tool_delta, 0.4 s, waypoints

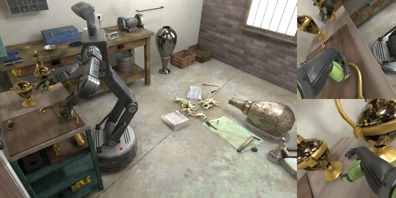R -904 916 1433, -49 46 -74, -83 0 55, 65, tips 15 7 124, 24 87 126, 7 87 125, -10 40 66, -22 39 60. L -575 980 1143, 0 100 0, 68 0 -73, 0, tips 18 -37 105, 19 -55 107, 6 -44 70, -10 -40 62, -21 -39 56. Base. Camera 1785, 0 58 82, 100 0 0

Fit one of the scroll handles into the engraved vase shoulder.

R500500500500500500501t500500500i500500500m500500500r500500500l500500499 L500500474500500500500t503479486i505520485m500500495r500499495l500499497 B500500500
